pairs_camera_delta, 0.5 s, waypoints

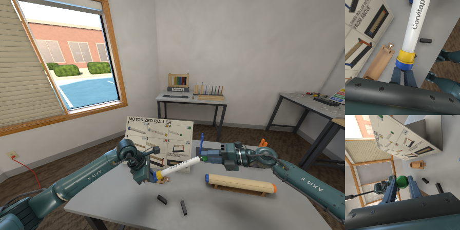R 142 182 499, -87 16 47, 38 82 42, 30. L -86 286 519, 38 77 51, 16 48 -86, 10. Base. Camera 607, 0 -89 -45

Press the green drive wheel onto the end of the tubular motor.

R: position x=-12 y=+5 z=+0 rotation rx=-0.1 ry=-0.7 rz=+0.0 grip=-30 | L: position x=+3 y=-2 z=-1 rotation rx=+0.4 ry=+0.2 rz=-0.4 grip=-10 | base forward=+0 left=+0 turn_left=+0.0
